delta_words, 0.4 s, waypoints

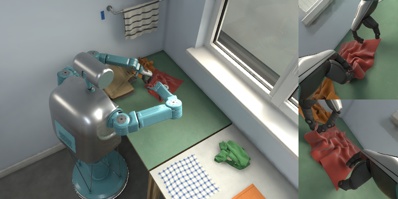R 148 1390 1153, 0 100 0, 54 0 84, 55, tips 15 12 125, 21 81 126, 4 81 125. L 28 1365 1266, 0 100 0, -97 0 -25, 1, tips 16 -38 123, 21 -53 125, 4 -55 124. Base. Camera 2218, 3 78 62, 100 -3 0

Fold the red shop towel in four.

R right 1 down 8 away 1 close 1t500500500i501500500m500500500 L tipaway 0 close 1t501494498i500504499m500500500 B500500500
